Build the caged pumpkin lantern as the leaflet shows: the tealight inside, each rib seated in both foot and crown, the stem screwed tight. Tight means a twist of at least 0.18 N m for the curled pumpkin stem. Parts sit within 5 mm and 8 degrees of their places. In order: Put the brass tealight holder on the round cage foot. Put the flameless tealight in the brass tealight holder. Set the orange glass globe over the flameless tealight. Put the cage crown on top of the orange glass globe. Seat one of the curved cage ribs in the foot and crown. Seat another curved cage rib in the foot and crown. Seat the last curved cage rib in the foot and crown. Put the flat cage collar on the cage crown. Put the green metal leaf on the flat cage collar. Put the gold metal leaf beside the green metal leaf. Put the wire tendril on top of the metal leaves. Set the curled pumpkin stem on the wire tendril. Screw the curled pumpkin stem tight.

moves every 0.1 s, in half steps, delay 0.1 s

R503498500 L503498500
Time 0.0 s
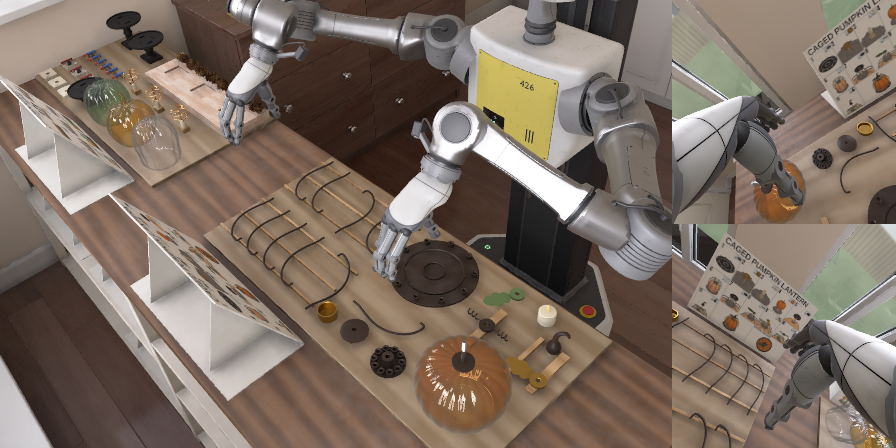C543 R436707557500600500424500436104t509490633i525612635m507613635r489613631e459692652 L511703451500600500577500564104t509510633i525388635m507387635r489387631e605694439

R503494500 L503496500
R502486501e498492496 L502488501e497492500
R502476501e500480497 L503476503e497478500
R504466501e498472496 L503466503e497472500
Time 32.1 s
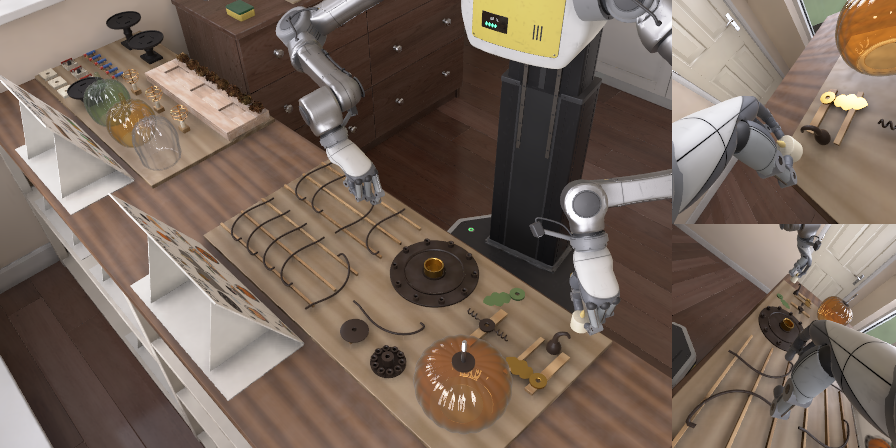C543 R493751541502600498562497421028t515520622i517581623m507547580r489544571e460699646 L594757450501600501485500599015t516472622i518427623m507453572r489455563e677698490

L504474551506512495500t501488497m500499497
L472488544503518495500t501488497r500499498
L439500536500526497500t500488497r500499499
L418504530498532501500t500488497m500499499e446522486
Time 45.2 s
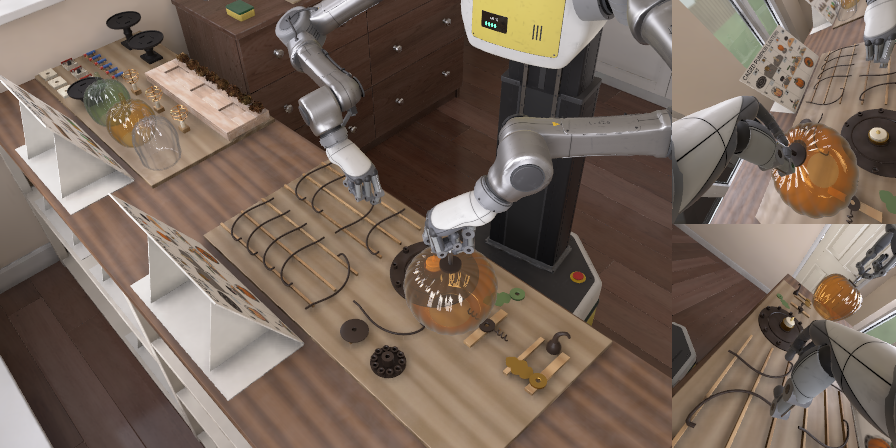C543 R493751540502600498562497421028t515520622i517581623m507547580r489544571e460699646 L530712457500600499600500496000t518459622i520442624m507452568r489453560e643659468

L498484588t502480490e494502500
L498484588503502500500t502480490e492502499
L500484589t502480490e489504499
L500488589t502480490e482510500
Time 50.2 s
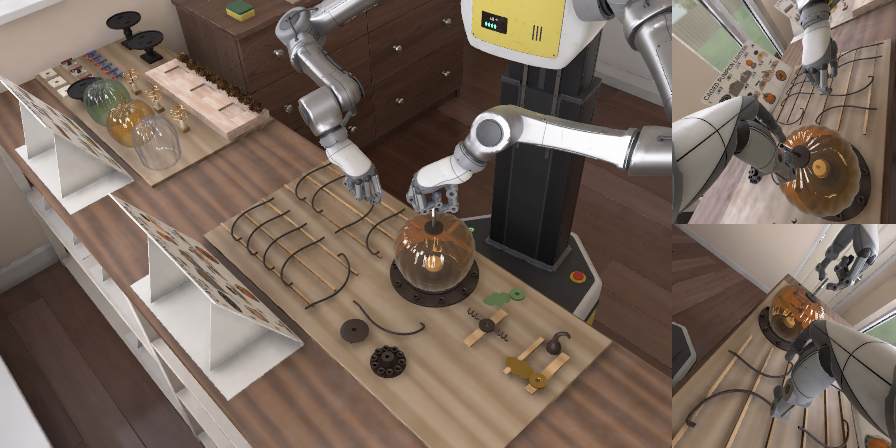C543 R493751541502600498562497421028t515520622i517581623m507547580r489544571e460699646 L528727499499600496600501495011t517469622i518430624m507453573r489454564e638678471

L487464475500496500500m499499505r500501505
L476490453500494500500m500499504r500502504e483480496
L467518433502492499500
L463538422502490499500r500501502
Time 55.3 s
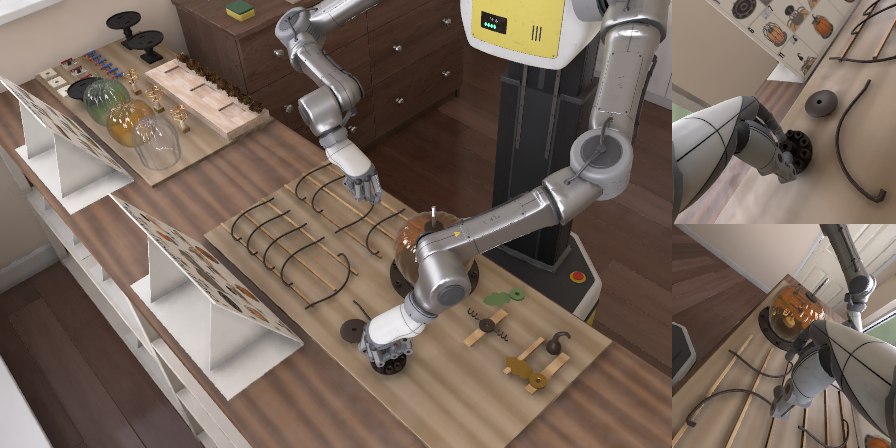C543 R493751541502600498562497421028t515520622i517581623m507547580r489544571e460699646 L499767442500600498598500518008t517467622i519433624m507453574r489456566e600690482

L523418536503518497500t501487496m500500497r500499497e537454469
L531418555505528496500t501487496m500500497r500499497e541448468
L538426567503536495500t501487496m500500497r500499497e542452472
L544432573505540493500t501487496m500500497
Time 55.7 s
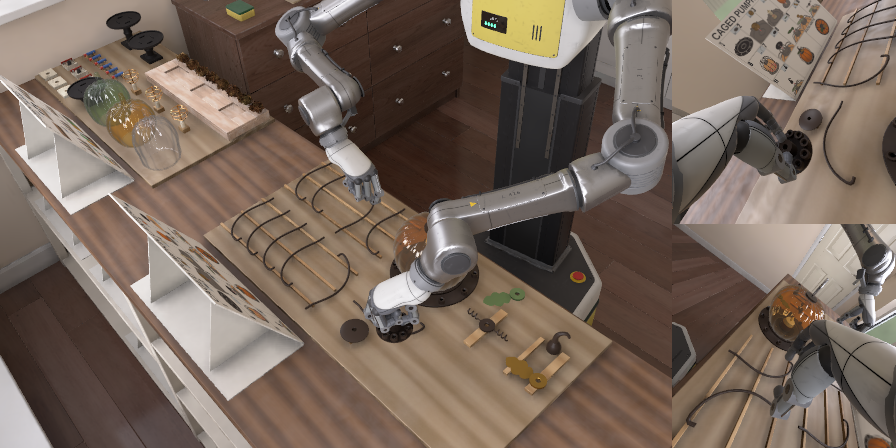C543 R493751541502600498562497421028t515520622i517581623m507547580r489544571e460699646 L504751451502600499600498502008t517467622i519433624m507453571r489455562e610681475

L545434572505544493500t501487496m500499498r500499498
L548434569503546495500t501487496r500499499
L546430563502548496500t501487496m500499499
L544424555502550499500t501487496
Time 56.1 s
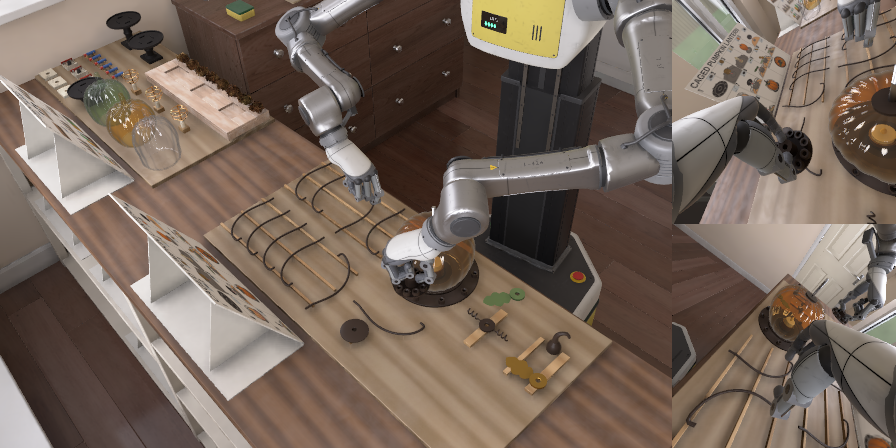C543 R493751541502600498562497421028t515520622i517581623m507547580r489544571e460699646 L514737465505600498595495470008t517467622i519433624m507452568r489454560e620672470

L541422555501552502500t501487496
L538424560503550503500t501487496e512464492
L534432571504548502500t501487496e506468495
L531442584506546500500t501487496e500476497
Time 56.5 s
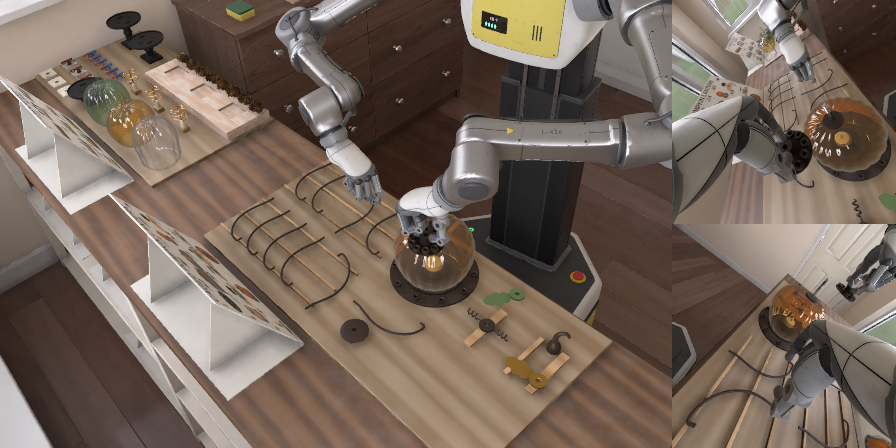C543 R493751541502600498562497421028t515520622i517581623m507547580r489544571e460699646 L522721478501600496578496437008t517467622i519433624m507452568r489454560e626664468

L527458587506544500500t501487496
L525480586506538500500t501487496
L521500568506528500500t501487496
L512518542504518499500t501487496
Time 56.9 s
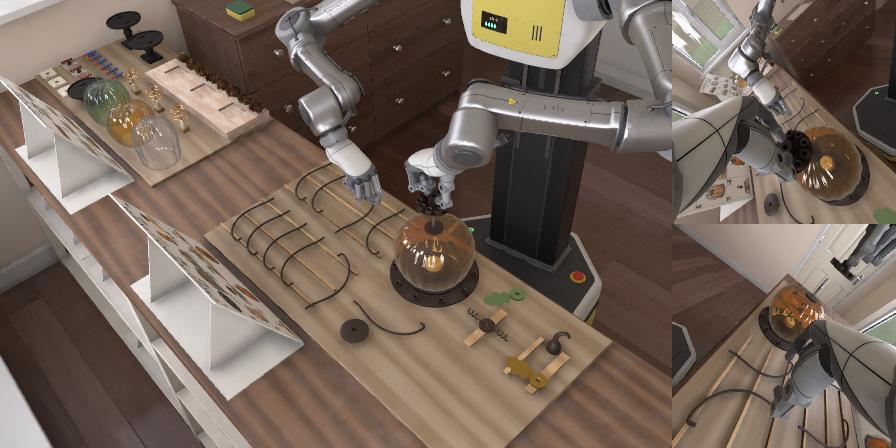C543 R493751541502600498562497421028t515520622i517581623m507547580r489544571e460699646 L527714495499600498556499417008t517467622i519433624m507452568r489454560e626661468

L506522519t501487496
L504510507t501487496
Lt501487496
L503496503500502500500t501487496
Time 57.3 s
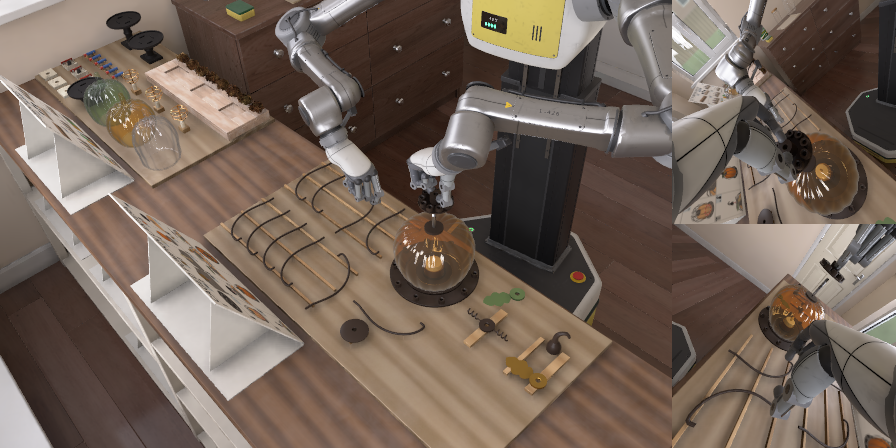C543 R493751540502600498562497421028t515520622i517581623m507547580r489544571e460699646 L528718499500600500552500414008t517467622i519433624m507452568r489454560e626664468

Lt501487496
L501498502t501487496
L500500500500498500500t502487496
L500504500499498498500
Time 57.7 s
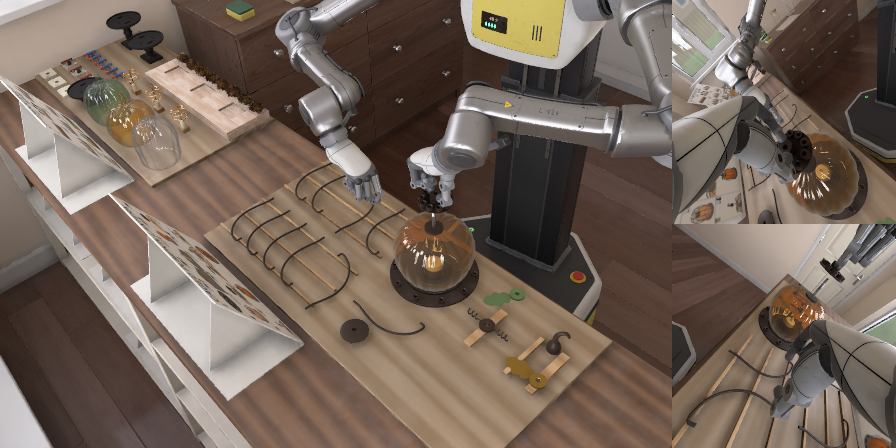C543 R493751541502600498562497421028t515520622i517581623m507547580r489544571e460699646 L528718499500600500551500414008t517467622i519433624m507452568r489454560e625664468

L498508501499498498500
L497510500499496498500
L497512500
L501512502
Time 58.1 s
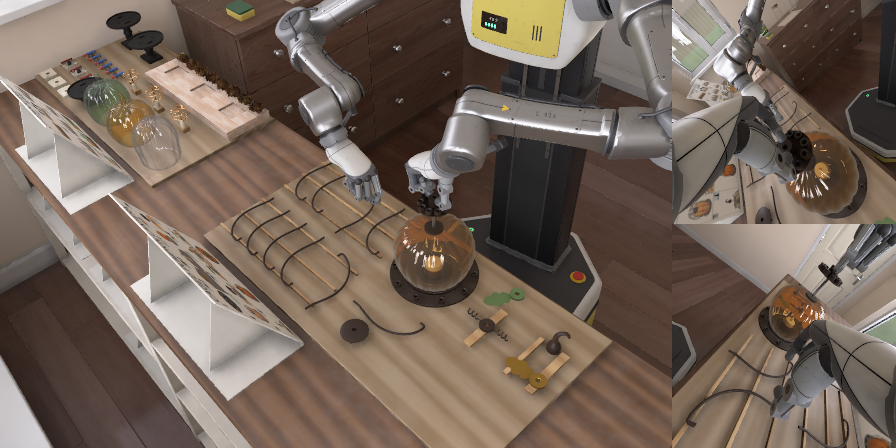C543 R493751541502600498562497421028t515520622i517581623m507547580r489544571e460699646 L527720499501600499553498415008t517467622i519433624m507452568r489454560e624665468

L503510503498500501500
L501506502
L501502502
hold
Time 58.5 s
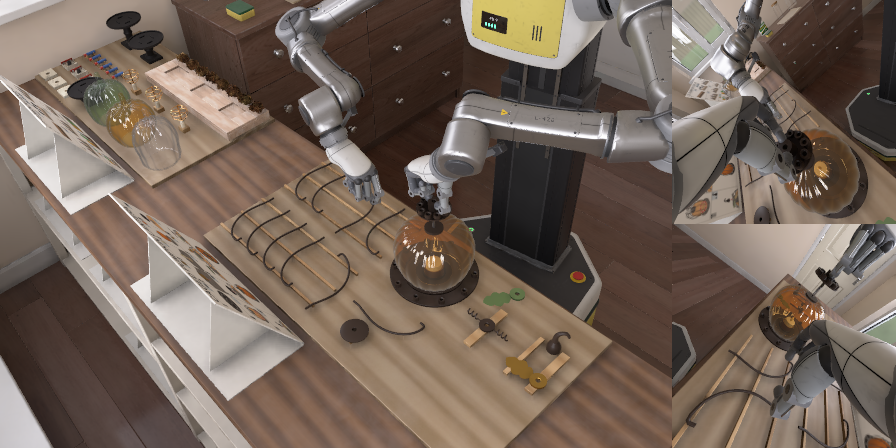C543 R493751541502600498562497421028t515520622i517581623m507547580r489544571e460699646 L527722499501600498553498415008t517467622i519433624m507452568r489454560e624666469

hold
L503504500
L503512500
L503520500
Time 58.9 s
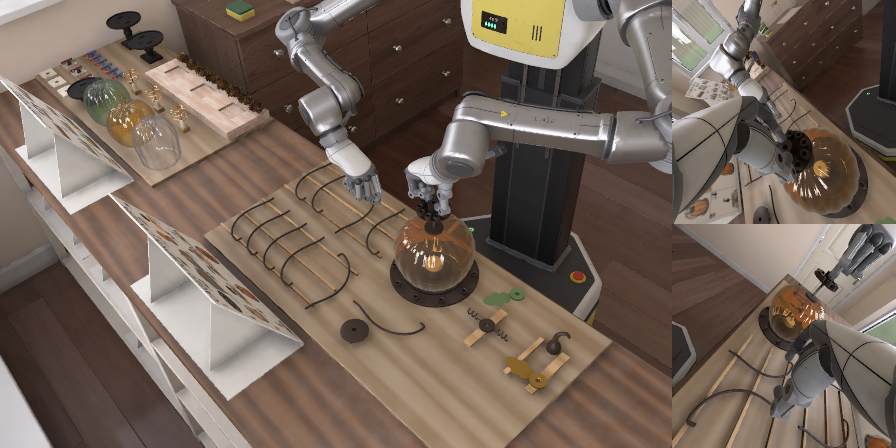C543 R493751541502600498562497421028t515520622i517581623m507547580r489544571e460699646 L527724499501600498553498415008t517467622i519433624m507452568r489454560e624666469

L503526500500500497500
L501530502
L501530502e493512504
L504526502
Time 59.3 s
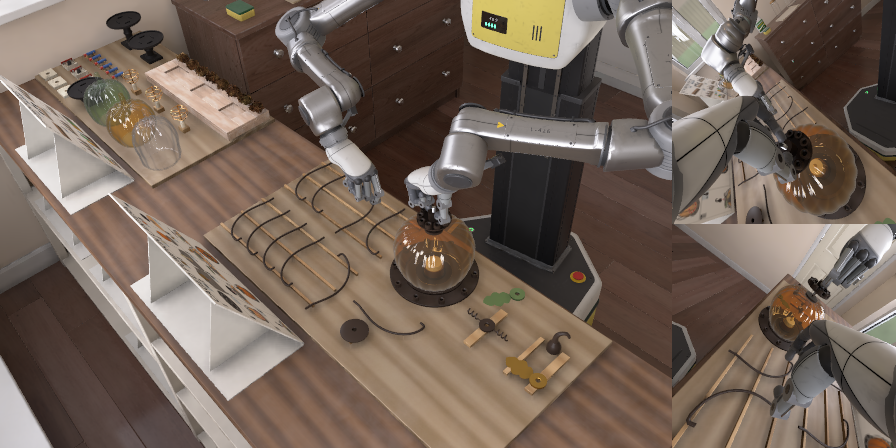C543 R493751541502600498562497421028t515520622i517581623m507547580r489544571e460699646 L527730499502600499553498415008t517467622i519433624m507452568r489454560e623670469

L504522502
L501516502
L501508502
hold
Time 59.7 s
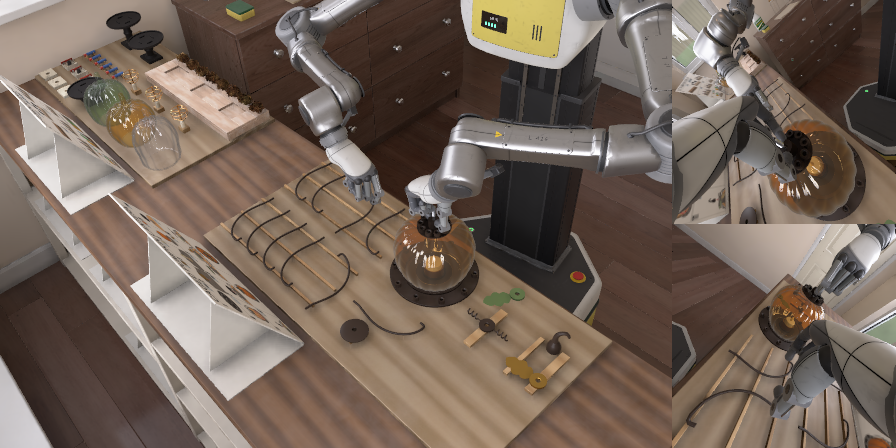C543 R493751541502600498562497421028t515520622i517581623m507547580r489544571e460699646 L527735499502600499553498415008t517467622i519433624m507452568r489454560e623672470

hold
R502486496500502500500t500503500i500497500 L503502500t501493498i501506498
R503474485500508500500t501506500i500493500 Lt500501500i500501500
R503474461500520497500t502509500i501490500 Li500499500
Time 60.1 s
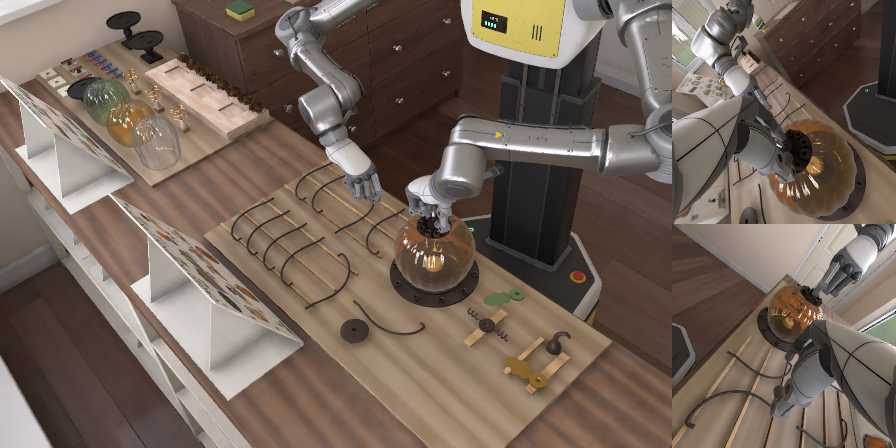C543 R493749540502600498561497421026t515521622i517580623m507547580r489544571e460698646 L527735499502600499553498415009t517467622i519433624m507452568r489454560e623672470

R501484436502532496500t502511500i501489500 L503500500t500501500
R501496418503540495500t502510500i501495500 Li500499500
R502506412503544495500t501504500i501495500 L503494500t500501500i500499500
R499512409505544496500i500499500 L501480502t500503500i500497500
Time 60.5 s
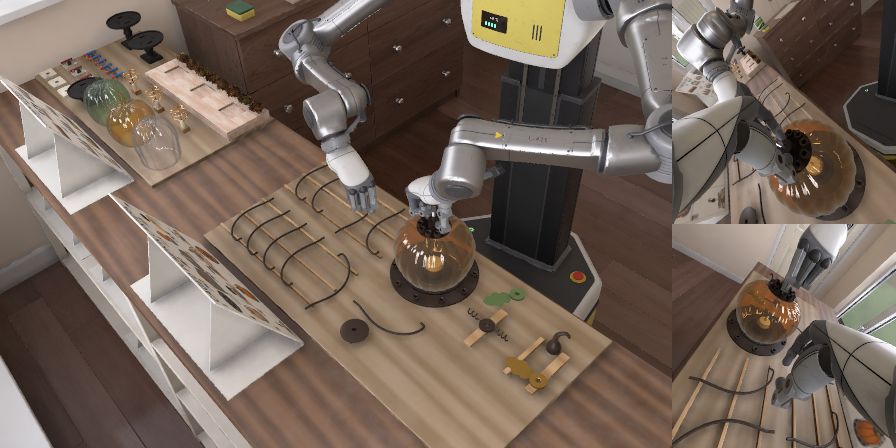C543 R493747525506600500539498408009t517533622i518569624m507547580r489544571e462703636 L527735499502600498553498415011t516469622i519431624m507452568r489454560e623672470

R498514408505544496500t500502499i500496499m500500499r500500499 L501464502
R497518406506542498500t500501500i500499500m500500501r501500500 L503450503i500497500m500501502r500501502
R494518406507540499500t500503499i500497499m499500500 L507440502t500500501i499498500m500501506r500501505
R494518406506538498500t500506499i501494498m500500498r500500498 L528446500500502497500t500499500i499499500m500502508r500501506
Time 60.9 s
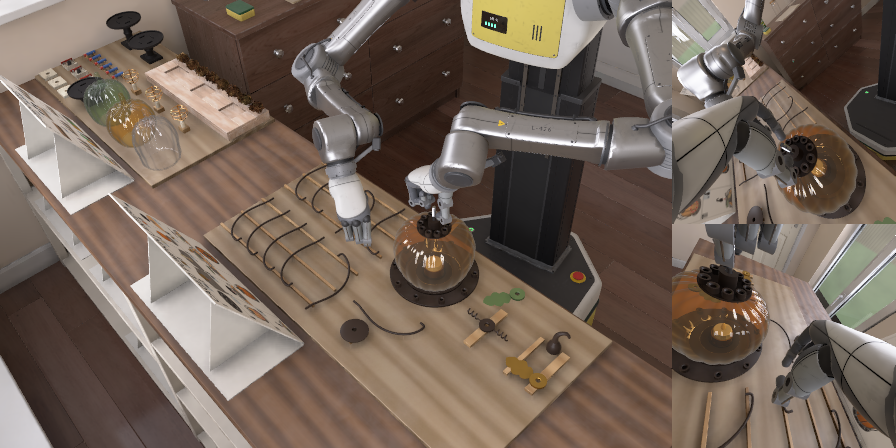C543 R492751505510599503509502400006t517534622i518567623m507547580r489544571e470710618 L528727499502600498553498415015t516472622i519428624m507452569r489454561e624669469

R495518407505538496500t500500501i500500501m500501500r500500501 L553458497500504497500m500501508r500501506
R499516406502540496500t500501500i500499500m500500501r499500500 L575480489m499500506r500501506e560476494
R503512408498542494500t499498501i499503501r500500501 L589504475499498498500m499499504r500501505
R512514412492542494500 L580532458497488503500t500501500
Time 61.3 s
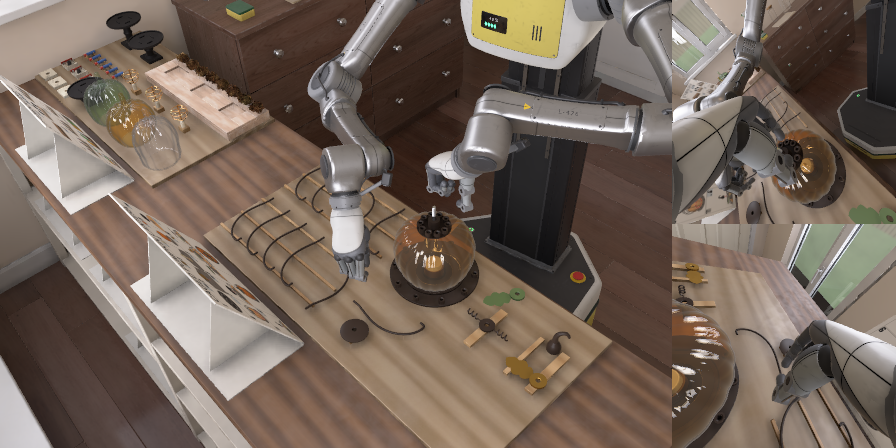C543 R491755484516599504480507402004t517536622i519565623m507547580r489544571e480711598 L540720496503600498552497415014t516471622i518427624m507453578r489456569e633663468

R517518418488542495500 L563552444497480505500m500500502
R520530431486538496500 L547556432497478505500
R520542444486530499500 L539550422497482505500
R517542467490518501500 L534530413
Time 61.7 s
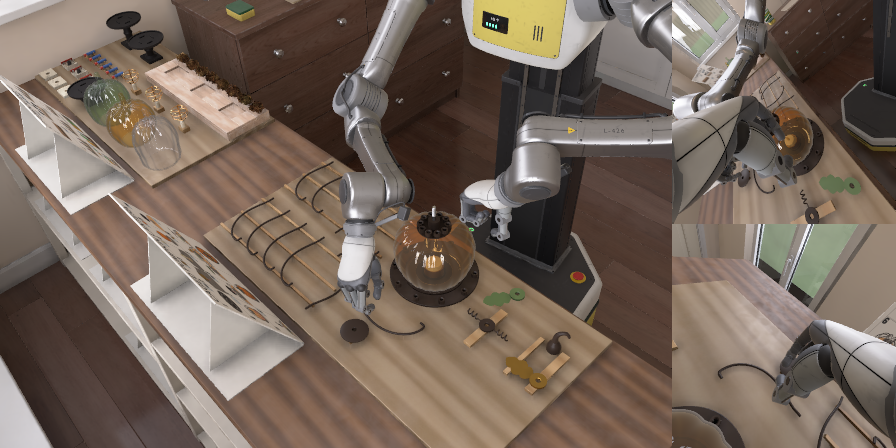C543 R495760466521597492453503412005t517535622i518567623m507547580r489544571e494713584 L553731483499600496563497423015t516471622i518427624m506453580r489456571e651664469

R510532487 L533508409500502500500
R503518497 L530488415503512497500e486490496
R501506502498502501500 L527476427503518495500
L520478446502518493500
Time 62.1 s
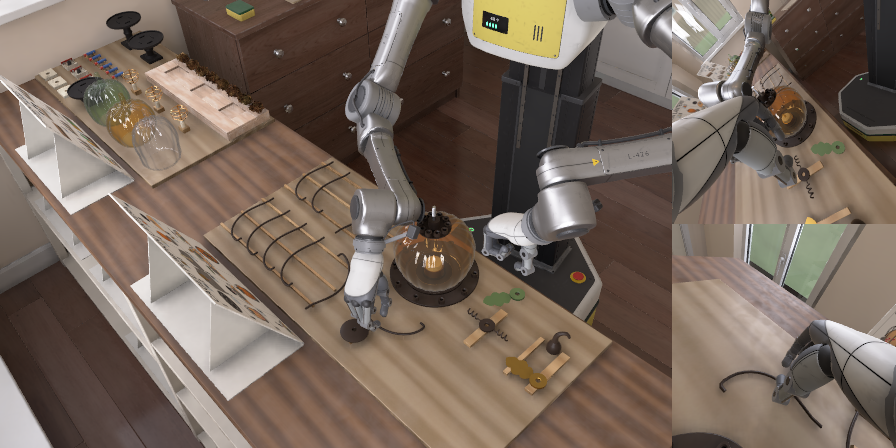C543 R497766462521597488448500414005t517535622i518567623m507547580r489544571e502715580 L560732463499600498560499420015t516472622i518427624m506453580r489456571e655665470

L513486466502514493500
L506492485500508497500
hold
hold
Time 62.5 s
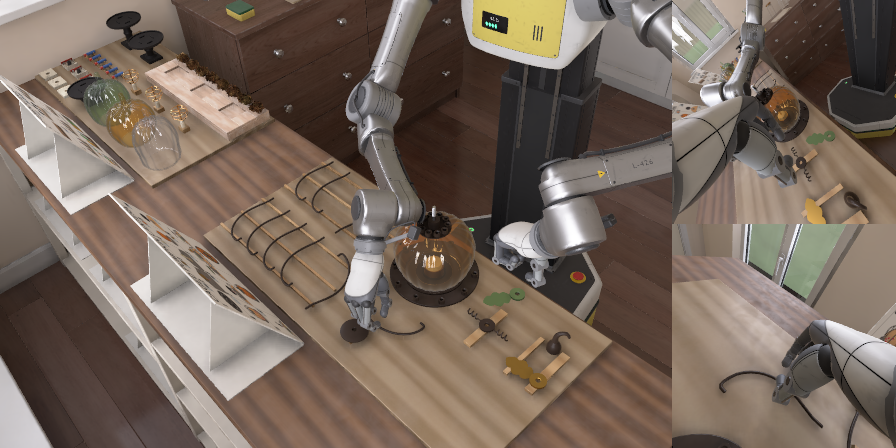C543 R497767462520597487448500415005t517535622i518567623m507547580r489544571e502716580 L563730456501600499553499415015t516472622i518427624m506453580r489456571e651664469

hold
hold
hold
L497498503
hold
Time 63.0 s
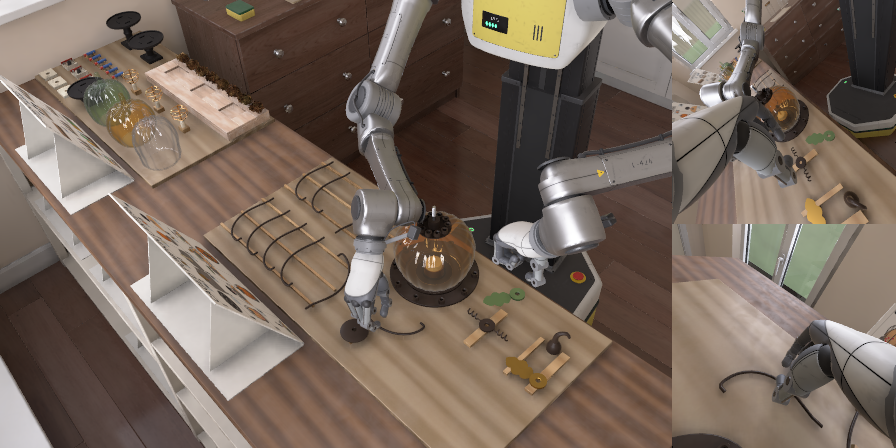C543 R497767462520597487448500415005t517535622i518567623m507547580r489544571e502716580 L563730457501600499553498415015t516472622i518427624m506453580r489456571e651663469

L498498504
hold
hold
R503504503
R503512503
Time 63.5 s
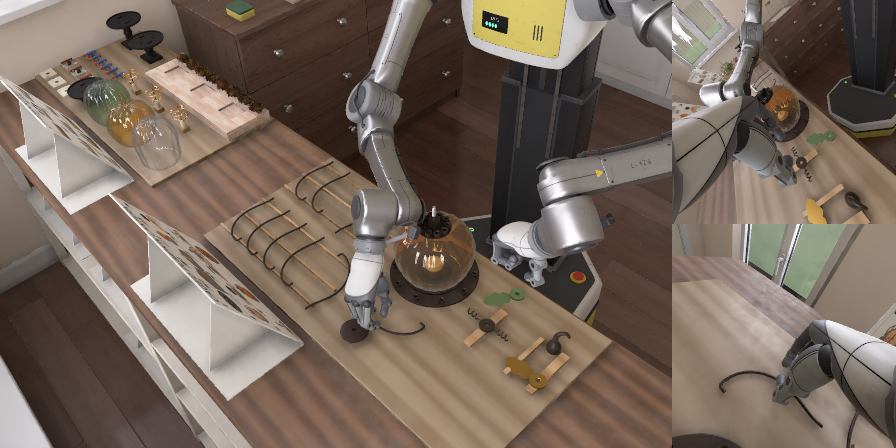C543 R497767462520597487448500415005t517535622i518567623m507547580r489544571e502716580 L563730457502600499553498415015t516472622i518427624m506453580r489456571e650664469

R504522502499500498500
R507528499
R507524499
R504516502
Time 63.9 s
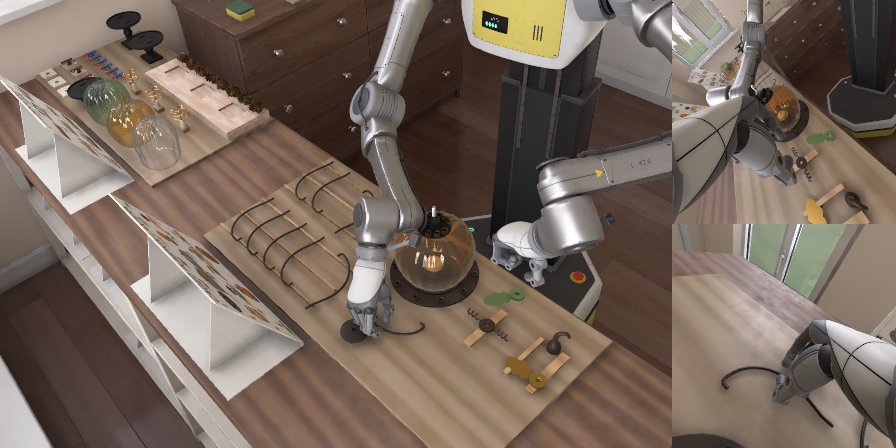C543 R499772462521597487448500415005t517535622i518567623m507547580r489544571e504716580 L563730457502600499553498415015t516472622i518427624m506453580r489456571e650664469

R503508503
hold
hold
hold
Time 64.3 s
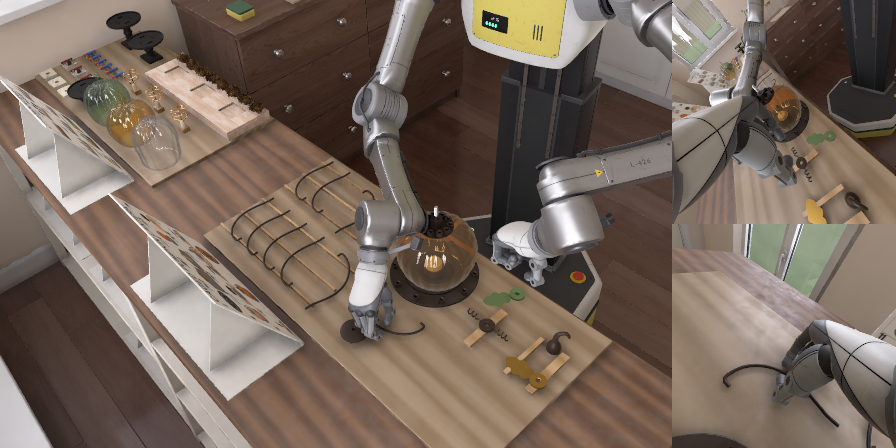C543 R499773462521597487448499415005t517535622i518566623m507547580r489544571e506717579 L562730457502600499553498415015t516472622i518427624m506453580r489456571e650664469

Rt500501500i500499500 L497482503500496500500t500502500i500498500
Rt501504500i501496500 L493464504500490497500t499505500i499495500
L478452505499476496500t499507500i499494499
L465448508498460494500t499505500
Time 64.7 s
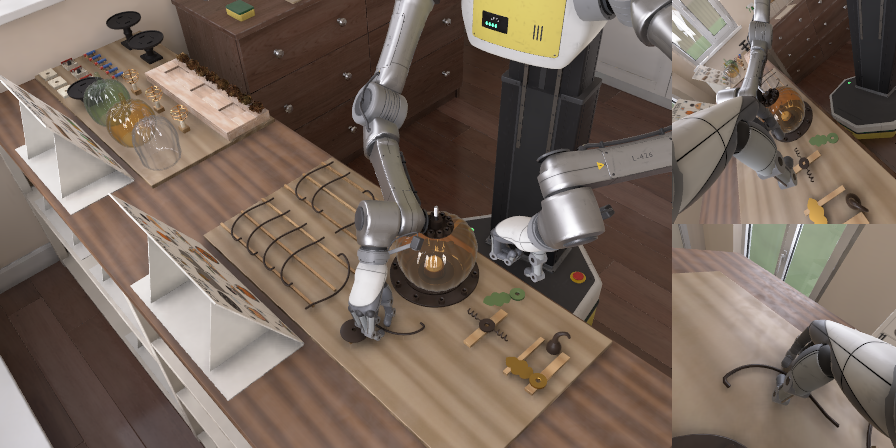C543 R499773462521597487448499415003t517537622i519565623m507547580r489544571e506717579 L561725457503600499558497419020t516474622i517424624m506453580r489456571e650662469

Rt501504500i500496500 L455454509499448493500
Rt501504500 L448460507501442492500i500499500e486472496
Rt501504500i500496500 L446468507501440492500
Rt501504500i500496500 L444472505502440493500
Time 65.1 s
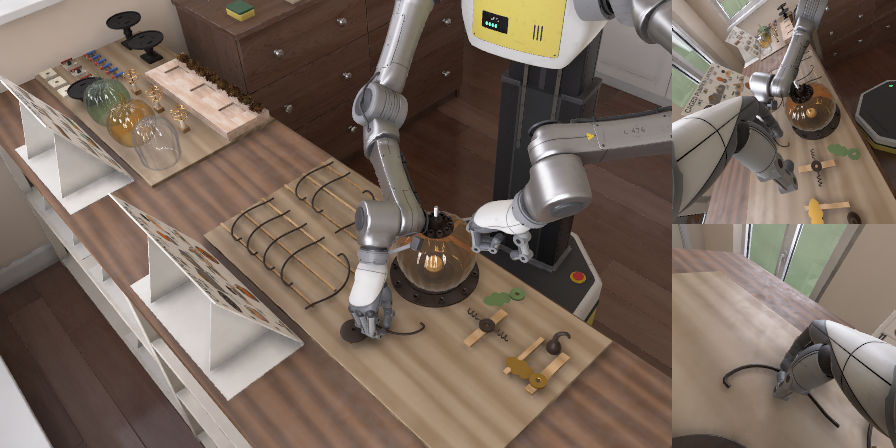C543 R499774462521597487448499415000t518541622i519561623m507547580r489544571e506717579 L551716458510600501585492448025t515478622i517421623m506453580r489456571e649656468

R501498504t500504500i500496500 L441478505504438492500
R501494504t500499500i500496500 L437482503504438492500
R500488503t500501500i500499500 L434484503505440493500
R500480503t501504498i501496498m500500499r500500499 L433488504506440495500
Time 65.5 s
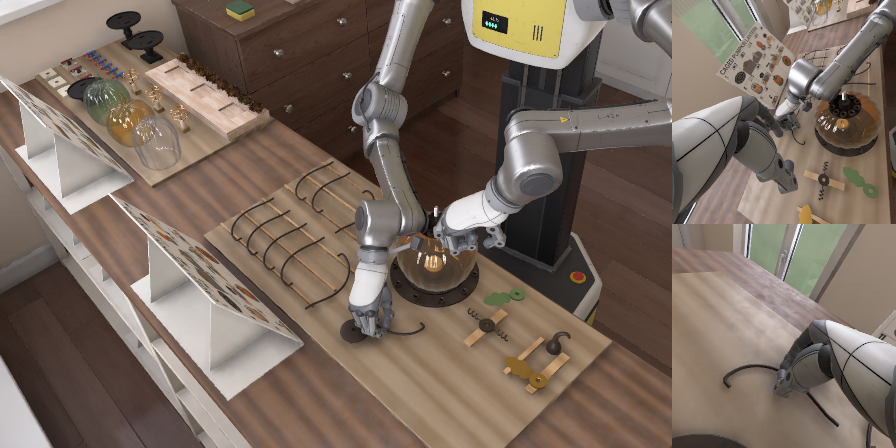C543 R499773462521597487448500415000t518543622i519559624m507547580r489544571e505717579 L538712458514598510599487490025t515478622i517421623m506453580r489456571e643652467

R498468504t501510496i501494496m500500497r500500497 L433492504506442495500e441496498
R497454505497502497500t501507497i501496497m500500496e479490502 L432496503506442495500
R485436513495502491500t500505498i500497499r500500497 L432500503507440496500
R471424519492500481500m500500497r500500497 L433504504507440496500
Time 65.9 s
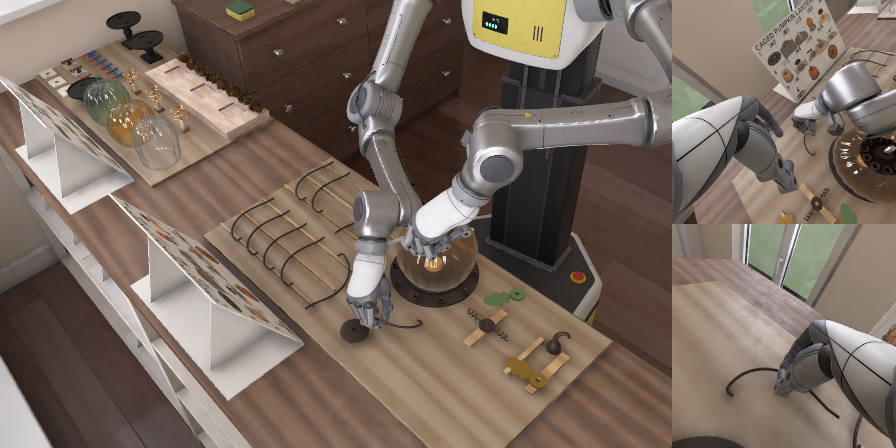C543 R498765462522596485447499415000t519544622i520558623m507547577r489544568e503716580 L524711458512597522593481533025t515478622i517420623m506453580r489456571e631651467

R454426529485502470500t501506498i501495498m500500497r500500497 L437508506507440496500
R442434536481502461500t501507497m500500497r500500497 L440512506506438498500
R436446539477502457500t501508496i501494496m500500497r500501497 L444514508507438499500
R437454534471500456500t501509496i501492496m500500497r500501497 L445516510507438499500
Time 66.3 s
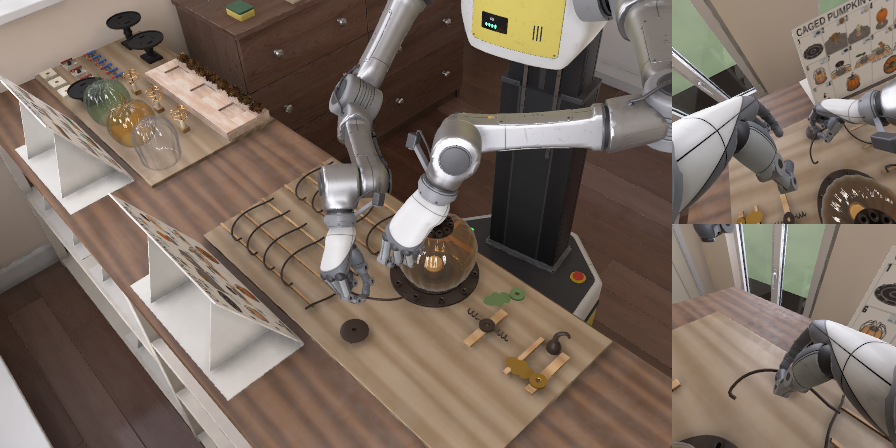C543 R489750467543586474446502416000t519544622i520558623m507547573r489544565e492716589 L510712459501595532568476569025t515478622i517420623m506453580r489456571e618653468

R451456523462500459500t501510495i501491495m500500497r500501497 L447522511506440500500
R467458510455500462500t501510495m500500497r500501498 L451526513506440500500
R487466500450504466500t501510495m500501497 L455532515506444500500e434528524
R502478496450510469500t501510496r500501499 L459536516504450502500e440524525
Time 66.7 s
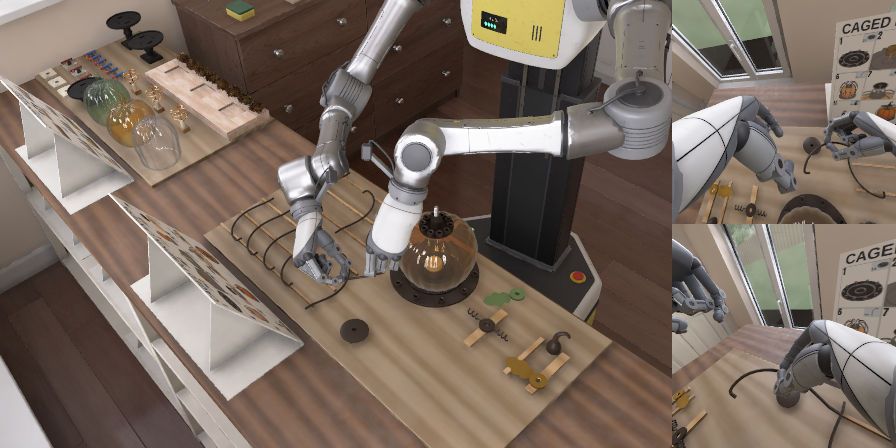C543 R480740470565560453446493416000t519544622i519558623m507547570r489545561e486718600 L497717461486592535532471590025t515478622i517420623m506453580r489456571e605658471

R508492501453514472500 L470536517503466503500
R510500505458516472500 L483530517501482502500
R506502508469514479500t501510495m500501499r500501499 L495518510
R505500506480510486500
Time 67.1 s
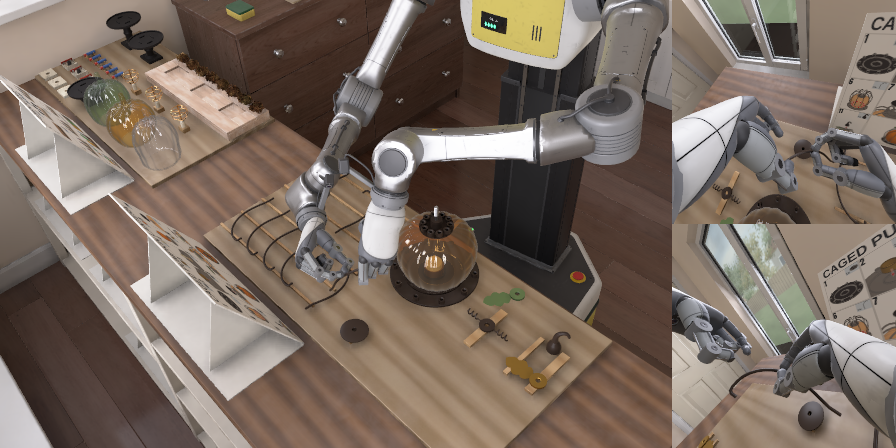C543 R481738469568527432435480427000t519544622i519558623m507548568r489546560e493727605 L491724464477591533512468594025t515478622i517420623m506453580r489456571e597663475

R505498503489504493500
Rt501507497i501495498 L501498502
R501498502499500498500t500504498i500497499
Rm500500501r500500501
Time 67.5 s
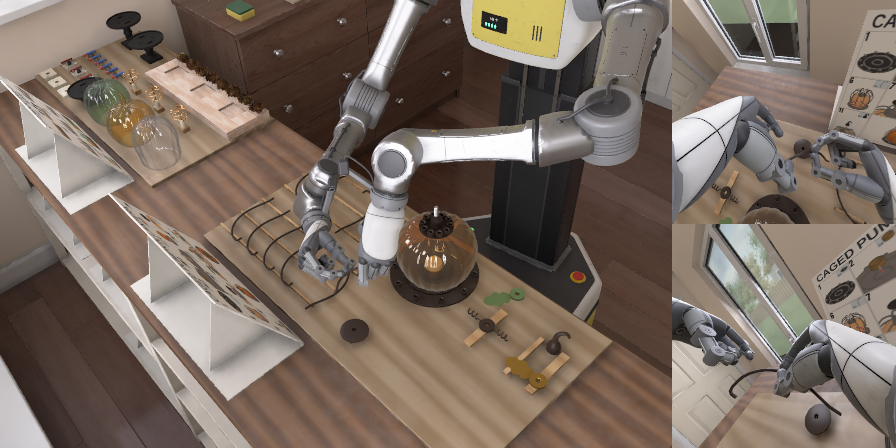C543 R482738469567519429432478430000t519544622i519558623m507549567r489547560e497729605 L491725464477591533512469594025t515478622i517420623m506453580r489456571e596664476

hold
Rm500499502r500499502
hold
R504496502 L504498502
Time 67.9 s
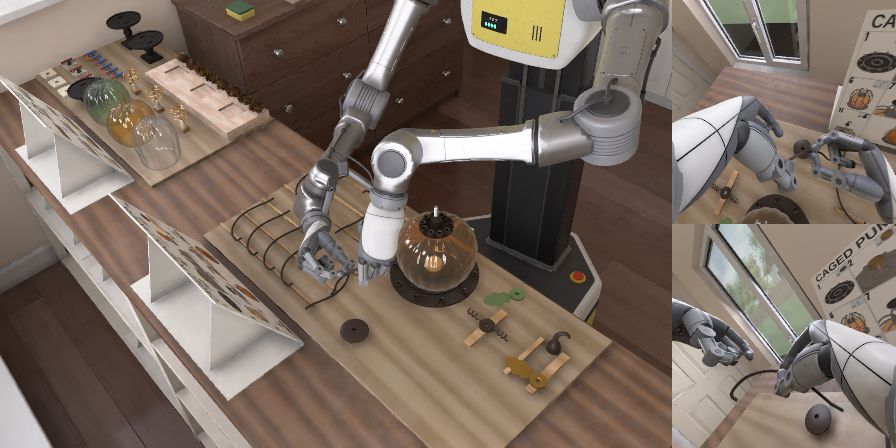C543 R482738469567519429432478430000t519544622i519558623m507548569r489546561e498729605 L491725464477592533512469594025t515478622i517420623m506453580r489456571e596664476

R506496500 L506498500
hold
hold
hold
